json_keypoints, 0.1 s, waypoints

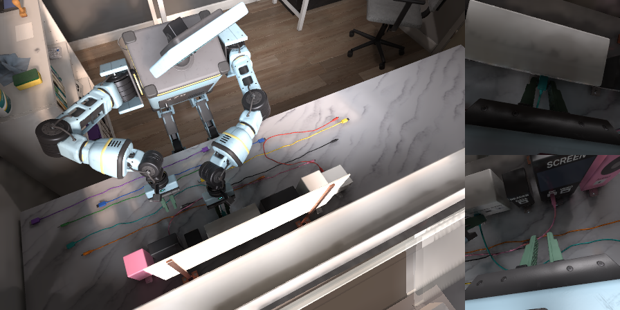R 578 -239 99, 42 -1 -91, -1 -100 1, 20. L 667 -62 42, 42 -1 -91, -1 -100 0, 24. Base. Camera 982 -167 1069, -45 21 -87, 42 91 0
{"right": {"points": [528.0, -237.7, 207.9, 578.3, -219.0, 98.7, 577.9, -258.8, 98.9]}, "left": {"points": [616.4, -61.5, 151.1, 667.1, -84.2, 42.5, 667.3, -40.3, 42.3]}, "base": [0.0, 0.0, 0.000]}

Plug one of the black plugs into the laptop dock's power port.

{"right": {"points": [528.1, -253.5, 207.9, 576.5, -230.4, 98.7, 579.8, -270.0, 99.0]}, "left": {"points": [609.5, -64.1, 163.1, 660.6, -85.1, 54.3, 660.5, -41.1, 54.6]}, "base": [-0.3, 0.6, 0.000]}
